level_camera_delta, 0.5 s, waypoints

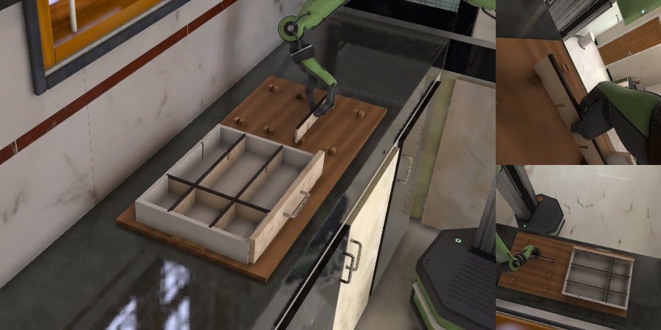R 231 965 1641, -14 91 -40, 97 5 -24, 0, tips 16 40 124, 22 56 125, 4 53 125, -12 50 122. Base. Camera 1017, 3 57 82, 100 -5 0

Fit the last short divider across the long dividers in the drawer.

R502419500500500500500t503534481i497478489m501490494r501496498 B500500500
